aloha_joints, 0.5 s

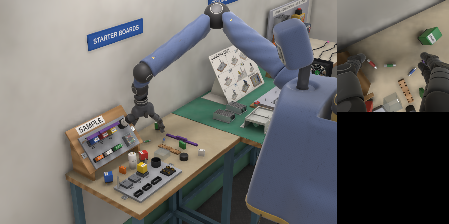R joints 120 12 -128 97 -65 20 -69, 797 -56 40, 5 -16 -99, -53 -84 11, 145, tips 0 -84 177, 15 83 178, -15 83 178. Torso joints 580. Camera -343 1392 1069, 51 -74 -45, -83 -56 -1
[2.090, 0.207, -2.240, 1.699, -1.133, 0.355, -1.198, 0.95, 0.000, -0.084, 0.177, 0.015, 0.083, 0.178, -0.015, 0.083, 0.178, 0.580]

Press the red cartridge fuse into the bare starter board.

[2.088, 0.207, -2.239, 1.730, -1.147, 0.352, -1.185, 0.95, 0.000, -0.084, 0.177, 0.015, 0.082, 0.178, -0.015, 0.082, 0.178, 0.580]
